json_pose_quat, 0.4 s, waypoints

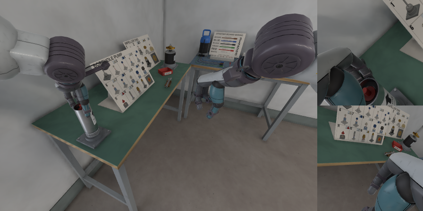R 617 -126 211, -1 1 -100, 90 43 0, 16, tips 21 33 153, 23 84 155, 9 54 93. L 642 339 167, -1 2 -100, -58 -81 -1, 49, tips 22 -22 153, 34 -92 154, 8 -91 154. Base. Camera 252 5 494, 80 6 -60, 7 -100 0
{"right": {"position": [0.617, -0.126, 0.211], "rotation": [0.005, -0.536, -0.844, -0.002], "gripper": 0.016, "thumb": [0.021, 0.033, 0.153], "index": [0.023, 0.084, 0.155], "middle": [0.009, 0.054, 0.093]}, "left": {"position": [0.642, 0.339, 0.167], "rotation": [0.008, -0.952, 0.306, 0.006], "gripper": 0.049, "thumb": [0.022, -0.022, 0.153], "index": [0.034, -0.092, 0.154], "middle": [0.008, -0.091, 0.154]}, "base": [0.000, 0.000, 0.000]}

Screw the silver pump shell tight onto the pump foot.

{"right": {"position": [0.617, -0.125, 0.211], "rotation": [0.005, -0.536, -0.844, -0.001], "gripper": 0.015, "index": [0.023, 0.083, 0.155]}, "left": {"position": [0.641, 0.339, 0.166], "rotation": [0.004, -0.761, 0.648, 0.003], "gripper": 0.035, "thumb": [0.022, -0.046, 0.148], "index": [0.033, -0.081, 0.152], "middle": [0.009, -0.083, 0.151]}}
